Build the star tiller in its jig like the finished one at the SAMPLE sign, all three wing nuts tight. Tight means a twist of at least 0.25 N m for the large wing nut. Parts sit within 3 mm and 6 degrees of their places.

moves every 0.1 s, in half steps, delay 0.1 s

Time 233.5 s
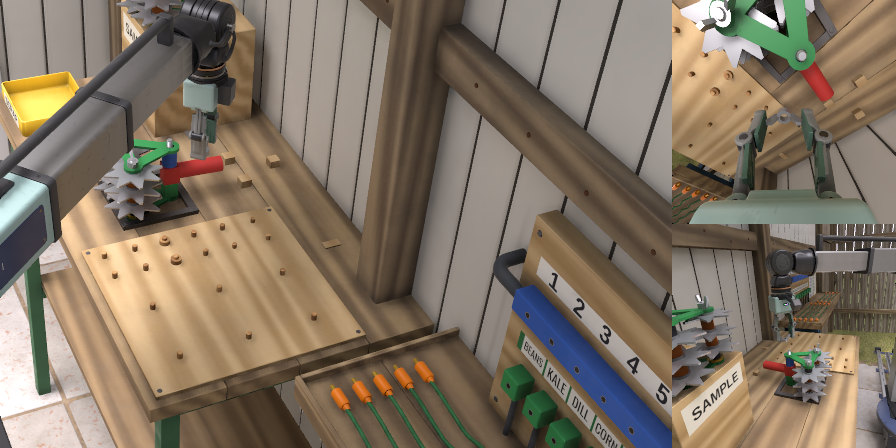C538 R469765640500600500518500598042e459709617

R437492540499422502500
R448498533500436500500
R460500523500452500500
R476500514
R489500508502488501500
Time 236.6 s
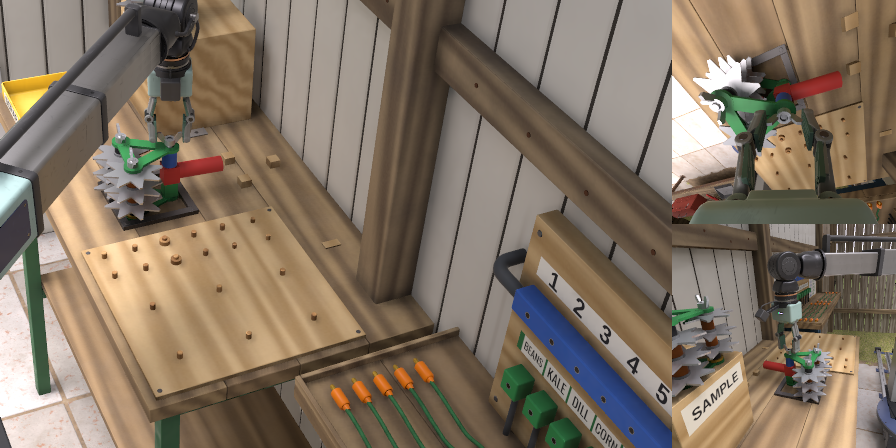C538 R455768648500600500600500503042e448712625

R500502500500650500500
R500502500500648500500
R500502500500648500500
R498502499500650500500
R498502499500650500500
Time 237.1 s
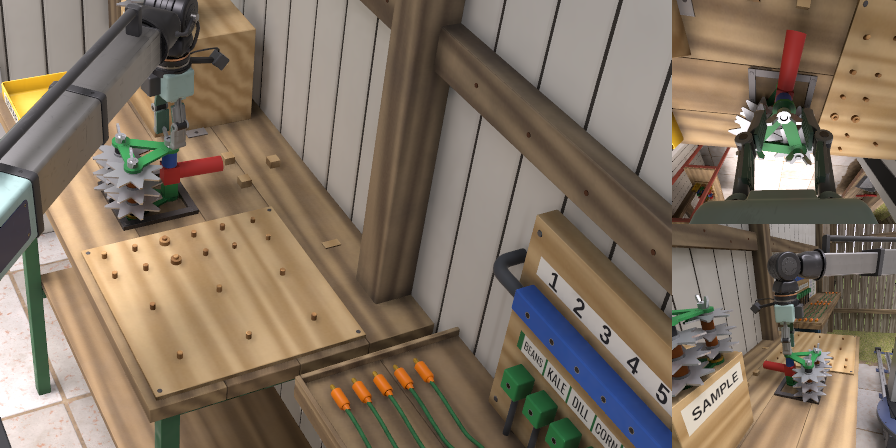C538 R455768648500600500550500414042e448712625

R500502500500650500500
R500502500500650500500
R500502500500650500500
R500502500501650498500
R500502500501648498500
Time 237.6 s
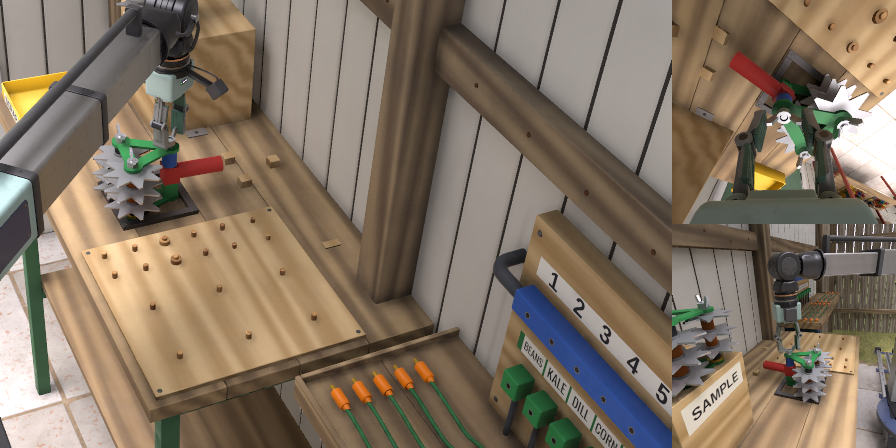C538 R455768648500600500447500415042e448712625

R500502500500648500500
R500502500500642500510
R500500500500602500508
R500500500500556500500
hold
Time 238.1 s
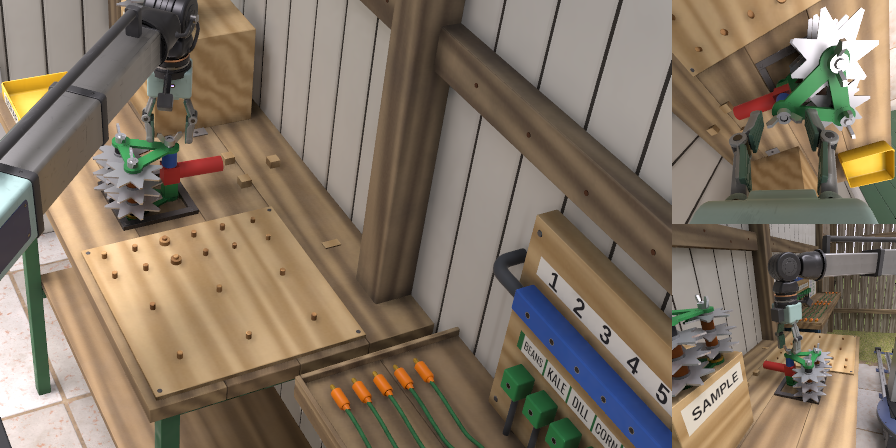C538 R455768648500600500400500500053e448712625

R500500500500496500500
R500500500500452500500
R500500500500404500500
R500498500500368500500
R500498500500354500500
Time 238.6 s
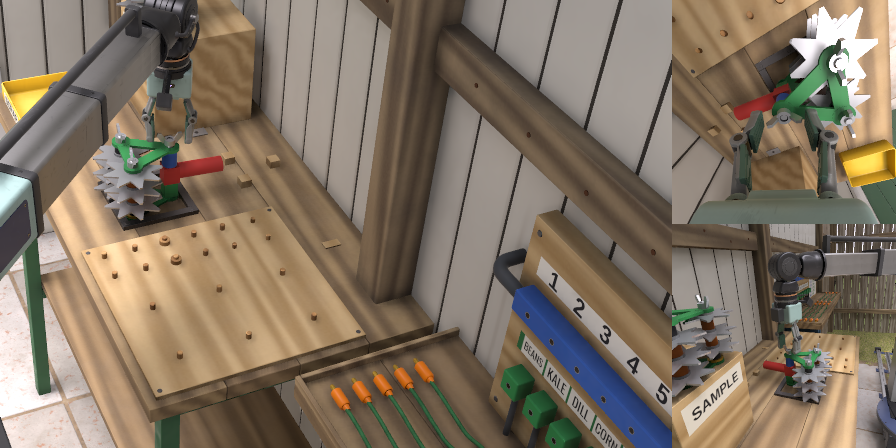C538 R455768648500600500401500486051e448712625

R500498500500350500500
R500500500500348500500
R500500500500348500500
R500500500500348500500
R500498500500348500500
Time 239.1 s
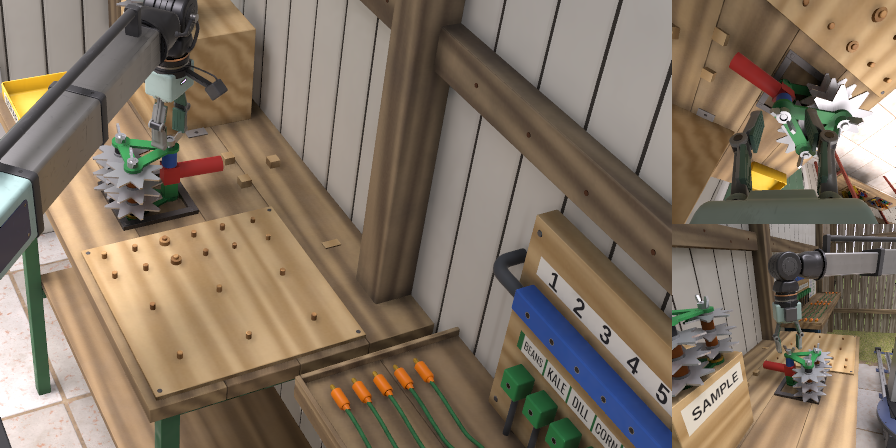C538 R455768648500600500465500406051e448712624

R500498500500348500500
R500498500500348500500
R500498500500348500500
R500498500500348500500
R500500500498348499500
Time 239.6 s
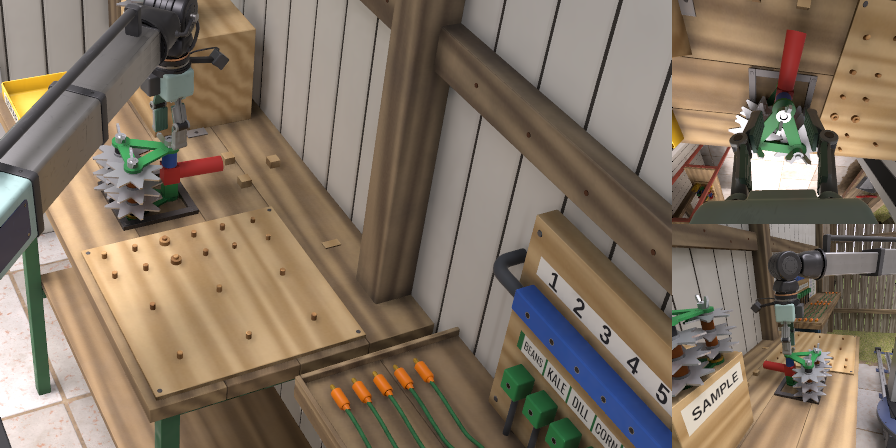C538 R455767648500600500568500427051e448711624

R500500500498348499500
R500500500500348500500
R500498500500348500500
R500498500500356500461
R500498500500396500500
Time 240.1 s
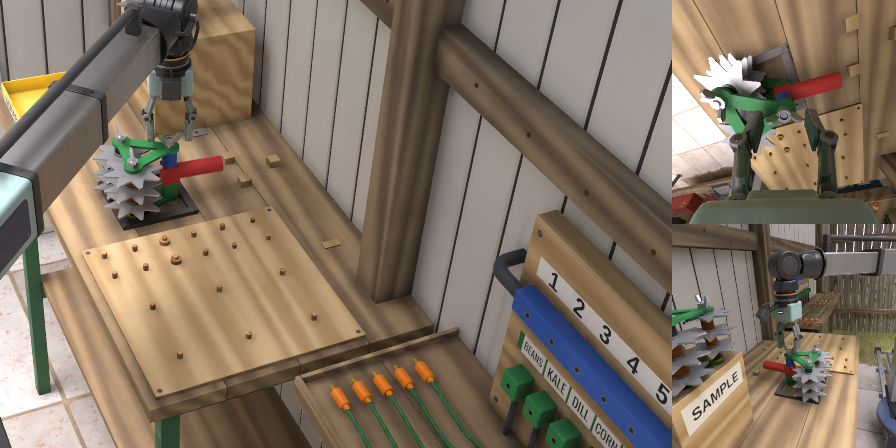C538 R455767648500600500596500527051e448711624

hold
R500500500500480500500
hold
hold
hold
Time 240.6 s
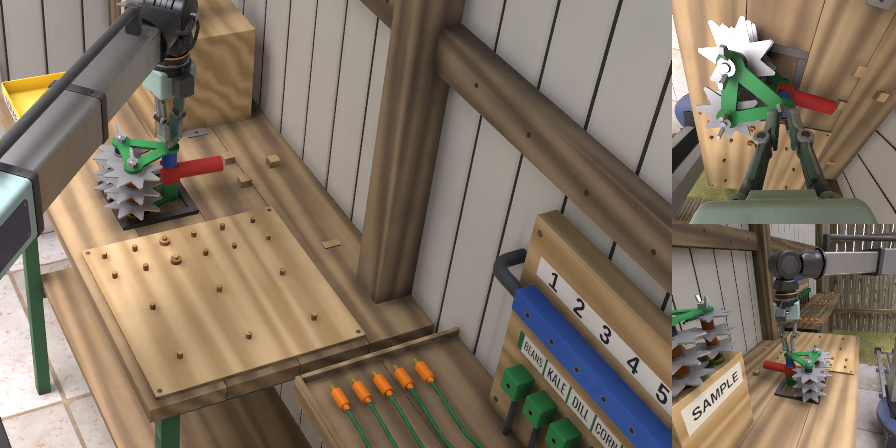C538 R455767648500600500574500567012e448711624

hold
R500500500500550500500
R500500500500598500500
R500500500500636500500
R500500500500648500500
R500500500500650500500
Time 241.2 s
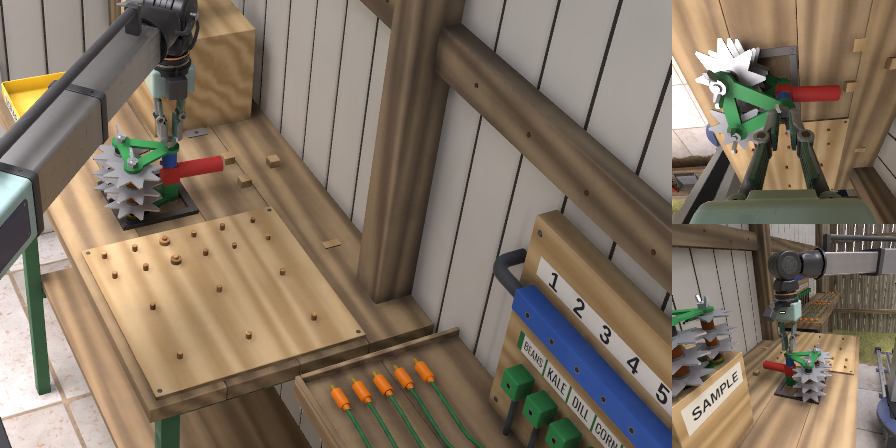C538 R455767648500600500595500530012e448711624

R500500500500652500500
R500500500500652500500
R500500500500652500500
R500500500500652500500
R502500501500652500500
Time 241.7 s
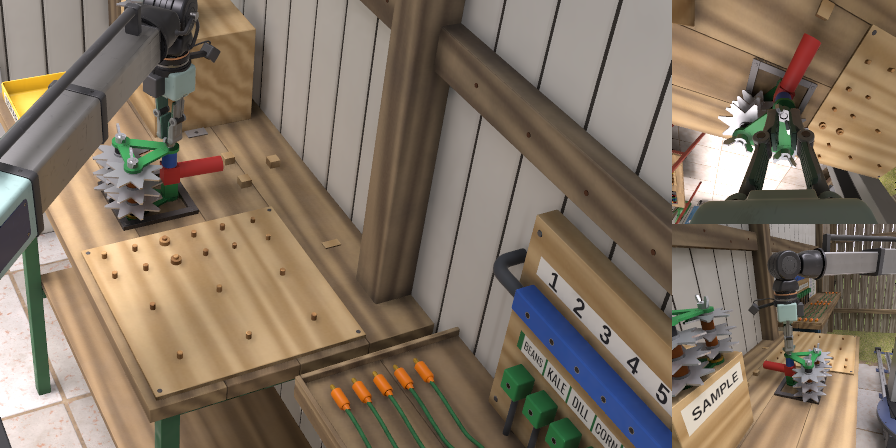C538 R455767648500600500571500429012e448711625

R502500501500654500500
R502500501500654500500
R500500500501652498500
R500500500501652498500
R500500500501652498500
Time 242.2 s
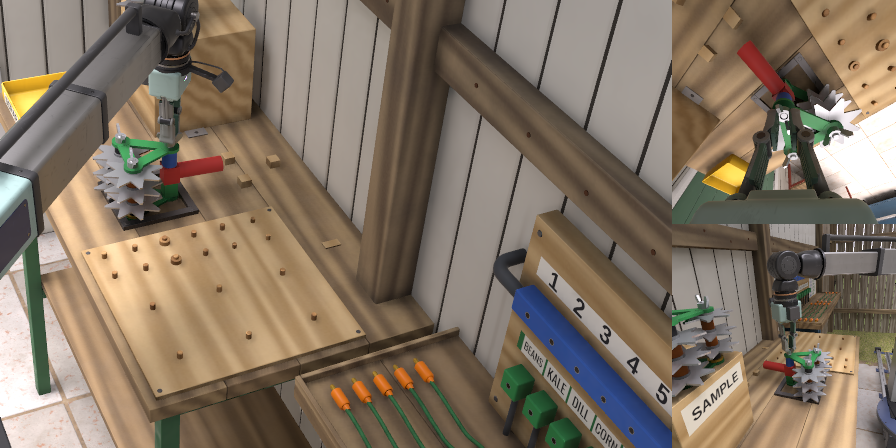C538 R455767648500600499469499405012e448711625

R500500500500652500500
R502500501500652500500
R502500501500644500539
R502500501500604500500
hold
